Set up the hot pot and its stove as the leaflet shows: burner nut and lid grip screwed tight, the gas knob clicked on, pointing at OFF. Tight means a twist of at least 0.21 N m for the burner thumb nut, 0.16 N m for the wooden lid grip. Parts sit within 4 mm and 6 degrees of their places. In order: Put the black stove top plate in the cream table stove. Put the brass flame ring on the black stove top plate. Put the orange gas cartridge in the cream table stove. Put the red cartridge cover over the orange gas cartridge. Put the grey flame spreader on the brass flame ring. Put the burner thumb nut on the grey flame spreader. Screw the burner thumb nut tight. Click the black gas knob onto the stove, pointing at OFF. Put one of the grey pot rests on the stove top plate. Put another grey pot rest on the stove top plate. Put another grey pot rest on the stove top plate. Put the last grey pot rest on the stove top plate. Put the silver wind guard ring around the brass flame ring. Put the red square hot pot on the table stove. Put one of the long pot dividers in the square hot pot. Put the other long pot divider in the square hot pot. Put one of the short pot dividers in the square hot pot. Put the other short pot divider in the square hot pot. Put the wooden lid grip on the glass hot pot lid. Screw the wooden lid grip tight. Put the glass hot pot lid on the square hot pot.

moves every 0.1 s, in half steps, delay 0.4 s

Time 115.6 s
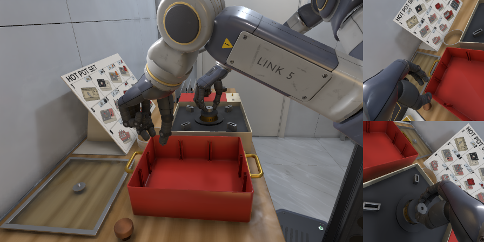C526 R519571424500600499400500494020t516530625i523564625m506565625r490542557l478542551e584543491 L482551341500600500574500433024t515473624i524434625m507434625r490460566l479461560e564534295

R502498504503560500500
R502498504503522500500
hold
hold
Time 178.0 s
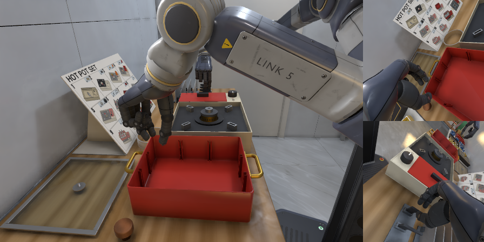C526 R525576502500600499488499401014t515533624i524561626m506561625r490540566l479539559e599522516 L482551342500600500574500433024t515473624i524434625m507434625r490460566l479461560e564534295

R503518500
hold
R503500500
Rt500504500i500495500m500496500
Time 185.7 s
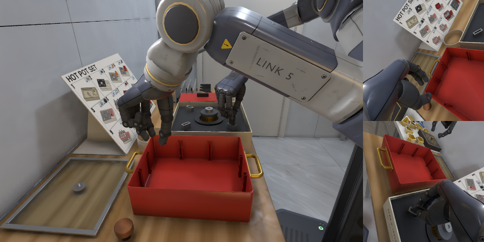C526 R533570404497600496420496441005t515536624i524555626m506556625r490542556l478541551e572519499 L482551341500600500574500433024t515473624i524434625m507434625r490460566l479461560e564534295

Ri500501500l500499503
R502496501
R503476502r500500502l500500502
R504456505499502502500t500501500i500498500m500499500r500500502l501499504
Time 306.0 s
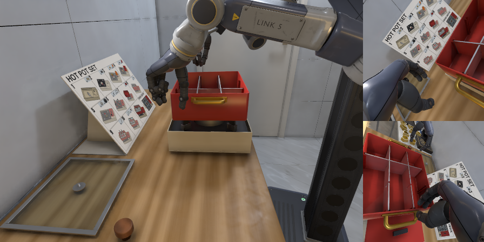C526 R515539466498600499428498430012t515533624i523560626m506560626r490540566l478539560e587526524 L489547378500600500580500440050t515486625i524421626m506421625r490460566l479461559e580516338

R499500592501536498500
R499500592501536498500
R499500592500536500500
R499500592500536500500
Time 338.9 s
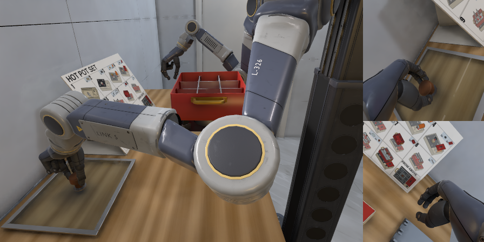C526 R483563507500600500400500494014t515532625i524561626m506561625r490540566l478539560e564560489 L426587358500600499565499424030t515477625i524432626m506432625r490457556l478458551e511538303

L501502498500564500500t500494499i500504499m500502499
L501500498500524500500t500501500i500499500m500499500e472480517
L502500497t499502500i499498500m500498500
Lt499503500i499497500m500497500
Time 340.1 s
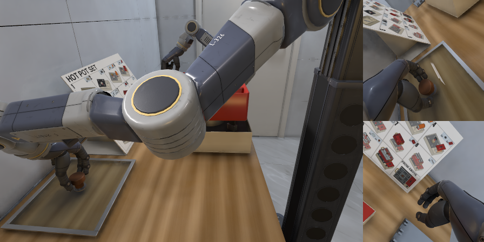C526 R483563507500600500400500494014t515532625i524561626m506561625r490540566l478539560e564560489 L426588358500600500488500401045t515483625i524422625m506423625r490459560l478460554e492528313

L504498498499400502500r500500502e580540450
L503496502502402501500l500500501e570542473
L502498504502406501500r500499501e564564508
L500498503500410500500r500499501
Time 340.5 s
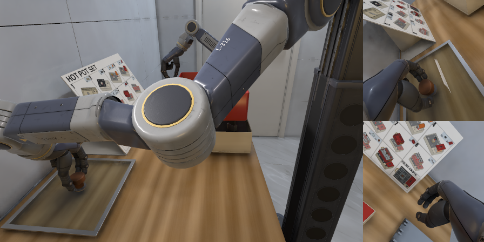C526 R483564507500600500400500494014t515532625i524561626m506561625r490540566l478539560e564560489 L426588357500600499520499402044t515483625i524424625m506424625r490461564l478461558e501533307

L500498500500410500500e534548528
L501498498500408500500
R503498500 L503500500500406500500
L503502500498402499500
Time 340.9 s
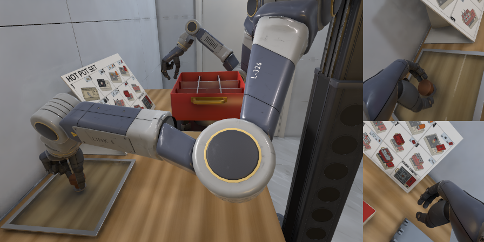C526 R483563507500600500400500494014t515532625i524561626m506561625r490540566l478539560e564560489 L426588358500600500580500440044t515483625i524424625m506424625r490460566l478461559e515544306

L503502500498396499500t500495500i500504500m500504500e463514560
L500500500498394499500m500505500
L501500498498392499500t500495500i500504500
L503502500497392498500t500500499i500504500m500505500e425478569
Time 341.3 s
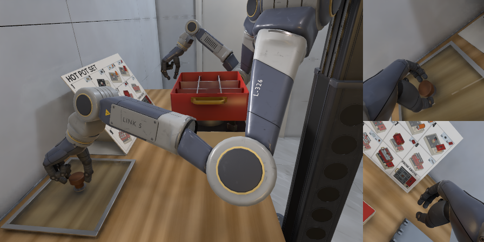C526 R483563507500600500400500494014t515532625i524561626m506561625r490540566l478539560e564560489 L426588358500600501600500508044t515483625i524424625m506424625r490460566l478461559e517553316

L503502500497400498500i500504500m500505500
L503498500497438498500i500504500
L504498501498486499500i500504500m500499500
L506500499500542500500i500504500
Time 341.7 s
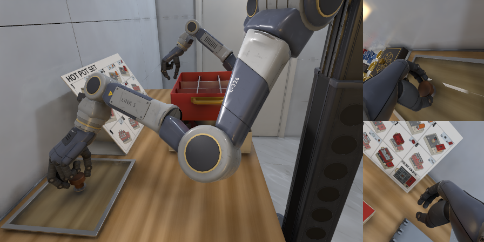C526 R483563507500600500400500494014t515532625i524561626m506561625r490540566l478539560e564560489 L426588358499600501555500584035t515480624i524430625m506430625r490460566l478461559e504552330

L504500498500586497500i500504500m500500499e552520441
L504500498500604497500t500495500i499502499m500504499
L503502500500608500500t501488498i499505498m500507498r500500497l501500498e565512434
L502500501502608501500t501482497i498508498m499509498
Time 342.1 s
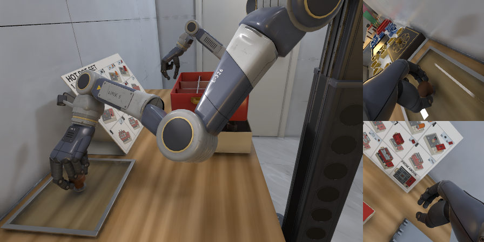C526 R483563507500600500400500494014t515532625i524561626m506561625r490540566l478539560e564560489 L426588358500600500560500580034t515480624i524433626m506430625r490460566l478461559e502551333

L502500501502606501500i499509498r500500497l501499497e540488440
L503500500502602501500i499510498r500500497
L503500500500598500500m500507498r500500497l501500498
L501502498501596498500r500500497l500500498
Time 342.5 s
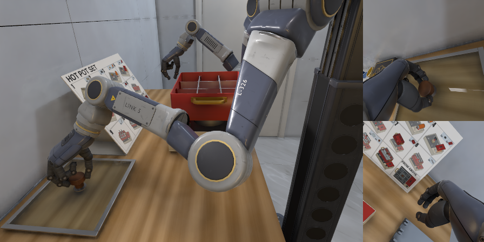C526 R483563507500600500400500494014t515532625i524561626m506561625r490540566l478539560e564560489 L426588358500600499598500521031t516478624i524433625m506433625r490460564l479461558e515553318

L502502497501594498500t500484496m500508497r500500497l500500498
L502502497501594498500
L501502496501596498500r500499497l500499498
L501502496501598498500
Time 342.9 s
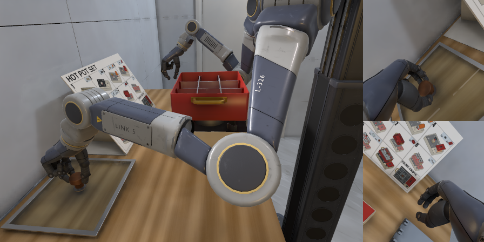C526 R483563507500600500400500494014t515532625i524561626m506561625r490540566l478539560e564560489 L426588358500600499585499448030t516478624i524433625m506433625r490460561l479460555e516546307

L501502496500602500500
L500500497502588501500t499485496r499499499l500499498
L500500497503548500500
hold
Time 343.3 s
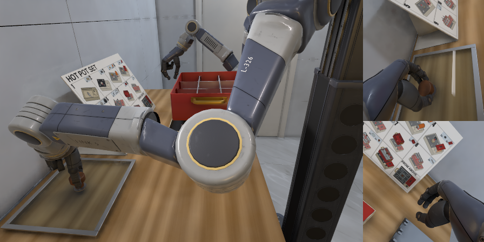C526 R483563507500600500400500494014t515532625i524561626m506561625r490540566l478539560e564560489 L426588358500600499519499402030t516477624i524433626m506433625r490459557l479459553e503537308

Lt498484497r500499499
L501500498498500499500
Lt499491499i499506499m500505499e493490500
L500500497t500498500i500501500m500501500r500500501
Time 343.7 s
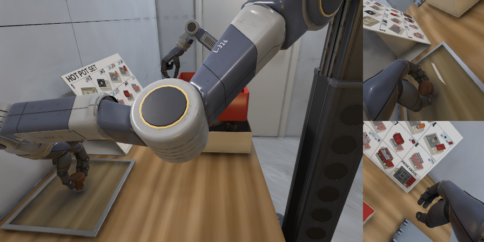C526 R483563507500600500400500494014t515532625i524561626m506561625r490540566l478539560e564560489 L426588358499600501488501401030t516478624i524433626m506433625r490458557l478458551e494531314

Lt501501500i500498500m500499500r500501501
Lt501502500i500497500m500498500
Lt500504500i500497500m500497500
Lt500505500i500494500m500494500r500500501l500501501
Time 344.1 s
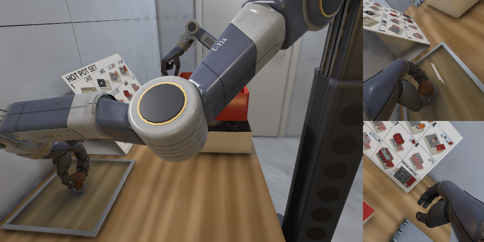C526 R483563507500600500400500494014t515532625i524561626m506561625r490540566l478539560e564560489 L426588358500600500487500401032t516478624i524432626m506432625r490458556l478458551e493530314

Lt499502500i499493500m500494500r500500503
Li499496499r500501503l501502505
Lr500501507l500501503
Ll501501506
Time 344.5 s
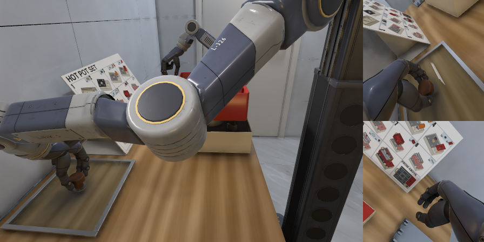C526 R483563507500600500400500494014t515532625i524561626m506561625r490540566l478539560e564560489 L426588357500600500488500401041t516483624i524426626m506427625r490459557l478459551e493530314

L503498500500484500500
L503500500500442500500r500500502l501501504
L502500497500408500500l500500502
L504498498500398500500r500500501
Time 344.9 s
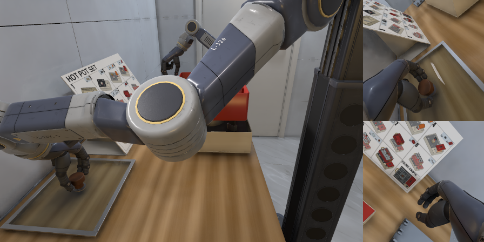C526 R483563507500600500400500494014t515532625i524561626m506561625r490540566l478539560e564560489 L426588357500600500488500401043t515482624i523424625m506424625r490460563l478460555e493530314

L503498502500398500500l500500501e573554490
L502498504500402500500
L500498503499406502500
L502498501499406502500
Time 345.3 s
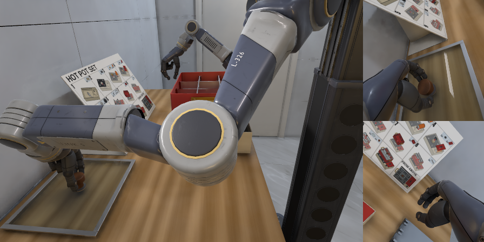C526 R483563507500600500400500494014t515532625i524561626m506561625r490540566l478539560e564560489 L426588357501600499545499411043t515482624i523424625m506424625r490460565l479461559e507539306

L500498500502404501500
L501500498500400500500
L503502500498396499500t500498500i500501500m500502500
L502502501498394499500t500495500i500504500m500505500e452504561
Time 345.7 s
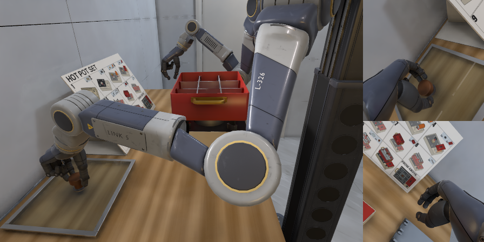C526 R483563507500600500400500494014t515532625i524561626m506561625r490540566l478539560e564560489 L426588358500600500596500473043t515482624i523424625m506424625r490460566l479461560e518549310

L503502500498394499500
L501500498497392498500t500496500i500504500m500505500
L503500500497394498500t500501500i500504500m500505500e423468569
L504500501498426499500m500505500
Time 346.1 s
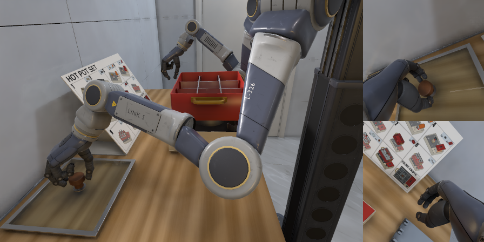C526 R483563507500600500400500494014t515532625i524561626m506561625r490540566l478539560e564560489 L426588358499600501586500550038t515480624i523426625m506427625r490460566l479461560e513554322

L503500500498470499500i500504501m501500500
L504500498500526497500i500504500
L504498498500576497500i500504500
L504500501500600500500t500495499i500502499m500504499e562524437
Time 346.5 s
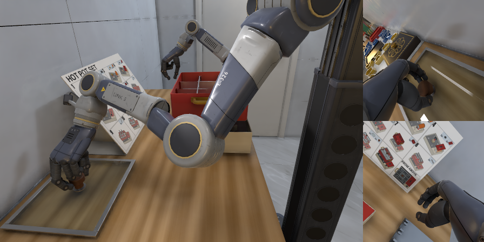C526 R483563507500600500400500494014t515532625i524561626m506561625r490540566l478539560e564560489 L426588358499600500542500591035t515479624i523430625m506430626r490460566l479461560e500550335

L504500501500606500500t501488498i500505499m499507498r500500498l500500498
L504500501500608500500t501482496i499508498m499510497r500500497l501500497e557506440
L502500501500608500500i499509497
L502500501500604500500t500484496i499510497m500509497r500500497l501499497
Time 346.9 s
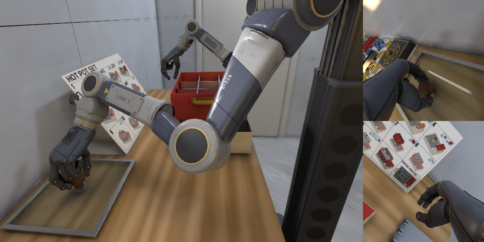C526 R483563507500600500400500494014t515532625i524561626m506561625r490540566l478539560e564560489 L426588357500600500583500555033t515479624i524431625m507430625r490460566l479461560e508553327

L503500500503600500500r500500497
L503500500503596500500l500500498
L503500500501594498500r500500497l500500498
L502502497501594498500
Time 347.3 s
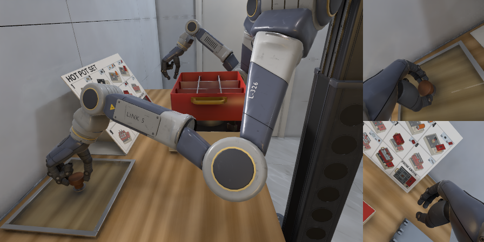C526 R483563507500600500400500494014t515532625i524561626m506561625r490540566l478539560e564560489 L426588358500600499599500488030t515477624i524432625m506432625r490460563l479461557e518553314

L502502497501594498500r500499497l500499498
L501500498500596500500
L501502498501602498500r500499498l500499498e414444531
L501500498501598498500t500488498i499507499m500507498
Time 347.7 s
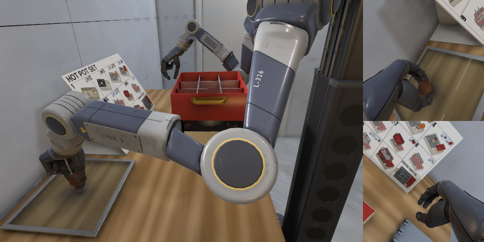C526 R483563507500600500400500494014t515532625i524561626m506561625r490540566l478539560e564560489 L426588358500600499559499419030t515477624i524432625m506432625r490460559l479460554e512544307

L501498498503562500500t500496500i500502500m500502500r500500501l500501500
Lt500501500i500499500m500499500l500501501
Lt499502500i500498500m500498500
Lt499503500i500497500m500496500
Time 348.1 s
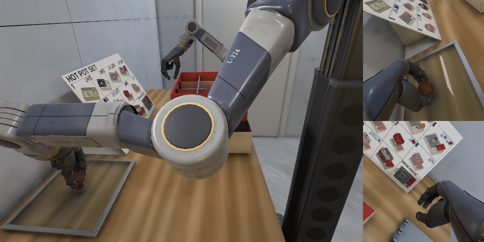C526 R483563507500600500400500494014t515532625i524561626m506561625r490540566l478539560e564560489 L426588358499600499497499400030t516477624i524432625m506432625r490459557l478459552e496533313

Lt499504500i500496500m500496500
Lt500502500
Lt500501500i500497500m500496500r500501501l501500501
Lr500502503l500500503
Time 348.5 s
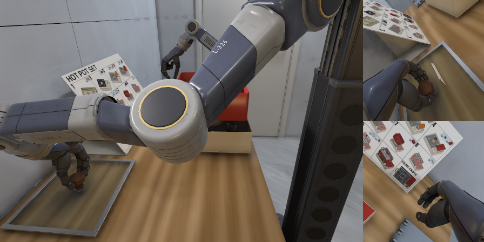C526 R483563507500600500400500494014t515532625i524561626m506561625r490540566l478539560e564560489 L426588357500600501488501401035t516480624i525429625m506429625r490459559l478460553e493531314

Li499498500r500502503
L503500500500494500500t499500500r499499504l500501502
L501500498497456500500r500499504l500500502
L501500498497414500500e572542454
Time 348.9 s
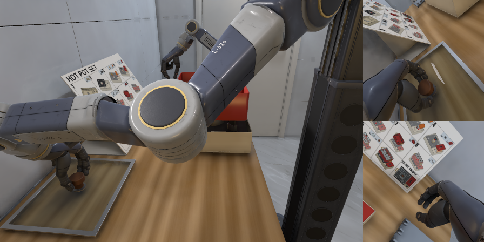C526 R483563507500600500400500494014t515532625i524561626m506561625r490540566l478539560e564560489 L426588358500600501488500401042t516482624i525426625m506424626r491461560l478460555e493531314

L504498498500398500500r500500502l500500502
L504498501502398501500r500500502e577558488
L502498504502402501500l500500502
L500498503502406501500l501500501
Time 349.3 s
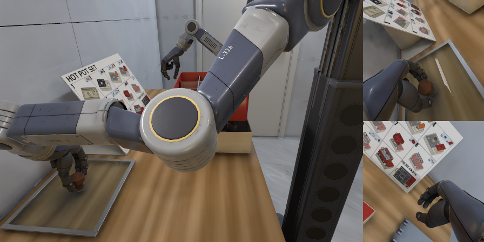C526 R483563507500600500400500494014t515532625i524561626m506561625r490540566l478539560e564560489 L426588357500600499531499405043t515482624i524424625m506424626r490460565l478460557e502536309

L502498501500406500500l501500501
L502498501500404500500
L502500501499402502500
L503502500498398499500
